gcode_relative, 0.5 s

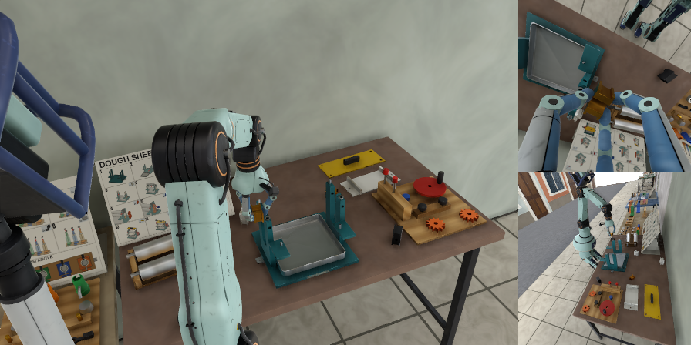R 386 -180 257, 0 1 -100, 9 100 1, 25, tips 0 -27 147, 14 9 145, -15 9 144. Base. Camera -455 -5 978, 80 -19 -57, -30 -95 -10

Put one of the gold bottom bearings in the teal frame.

G91 G1 X58.1 Y-29.1 Z-17.6 A0.0 B-0.2 C5.4 S9.8
M100 (thumb) 0.0 1.5 -1.3
M100 (index) 1.1 -0.4 0.4
M100 (middle) -1.3 0.3 0.3
